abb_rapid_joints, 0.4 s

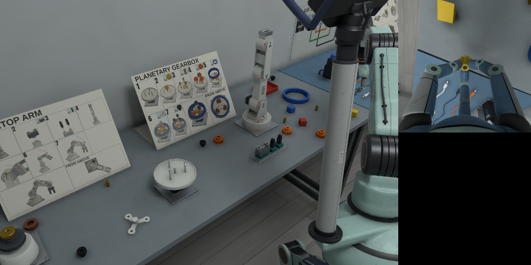R joints 32 44 56 7 70 -54, 534 -336 852, 1 0 -100, 94 34 1, 12, tips 0 -14 146, 13 8 146, -11 6 146. Torso joints 147. Base. Camera -595 687 1586, 79 -20 -58, -26 -97 -1
MoveAbsJ [32.1,43.7,56.4,6.9,70.0,-53.6], vmax, fine, tool0;
g_MoveTo 11.7;
Set_thumb [0.0,-13.6,146.3];
Set_index [13.1,8.3,146.0];
Set_middle [-10.7,6.5,145.7];
Set_torso [147.2];
Set_base [0.0,0.0,0.0];

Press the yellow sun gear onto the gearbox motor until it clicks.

MoveAbsJ [29.5,30.9,65.1,6.2,74.0,-50.4], vmax, fine, tool0;
g_MoveTo 0.0;
Set_thumb [0.0,-2.1,140.8];
Set_index [-1.4,-2.2,137.5];
Set_middle [2.8,-1.1,138.2];
